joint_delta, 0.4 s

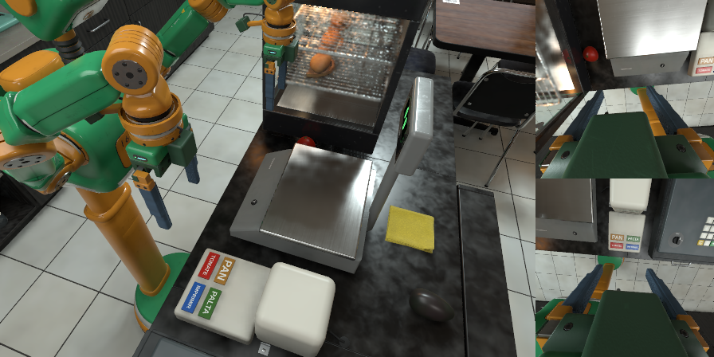R joints 148 21 -126 52 -42 115 -156, 363 -185 366, 0 0 -100, 0 -100 0, 80. L joints 141 28 -128 61 132 -104 23, 395 207 303, 0 0 -100, 0 -100 0, 80. Torso joints 865. Camera 584 -428 767, -20 62 -76, 95 32 1

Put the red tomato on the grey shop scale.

R499501500503500498501500 L441582505581401577675500 T501
